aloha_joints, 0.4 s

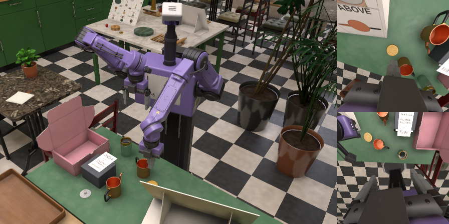R joints 142 26 74 108 104 105 -139, 357 -32 336, 0 0 -100, 0 -100 0, 94. L joints 147 -10 14 98 16 -56 31, 505 111 145, 0 0 -100, 0 -100 0, 0. Torso joints 716. Base. Camera 1367 506 1089, -77 -29 -57, -38 92 4
[2.568, -0.178, 0.243, 1.704, 0.279, -0.983, 0.548, 0.00, 2.485, 0.454, 1.295, 1.884, 1.813, 1.828, -2.432, 1.00, 0.716, 0.000, 0.000, 0.000]

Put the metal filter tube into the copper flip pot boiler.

[2.533, -0.215, 0.215, 1.710, 0.314, -0.928, 0.669, 0.43, 2.451, 0.501, 1.271, 1.965, 1.790, 1.762, -2.385, 0.88, 0.717, 0.000, 0.000, 0.001]
